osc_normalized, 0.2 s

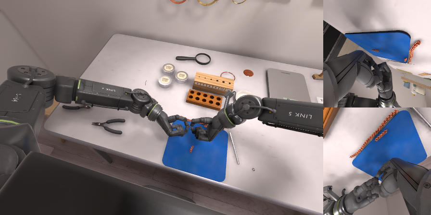R 384 -6 817, -14 96 -24, -27 -27 -92, 1, tips 14 29 91, 15 50 92, 6 36 62, -8 34 55, -18 33 49. L 387 -4 818, 26 -96 11, 75 27 60, 0, tips 15 -34 90, 16 -43 92, 5 -38 53, -8 -36 47, -19 -36 42. Camera 121 20 1325, 52 15 -84, 28 -96 0

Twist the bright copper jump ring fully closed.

[0.001, -0.003, 0.013, 0.062, -0.164, 0.080, 1.00, 0.000, 0.000, 0.000, 0.000, 0.000, 0.000, 0.000, 0.000, 0.000, 0.000, 0.000, 0.000, 0.005, 0.000, 0.006, 0.001, 0.006, 0.015, -0.037, 0.174, 0.011, 1.00, 0.000, 0.000, 0.000, 0.000, 0.000, 0.000, 0.000, 0.000, 0.000, 0.000, 0.000, 0.000, 0.000, 0.000, 0.000]
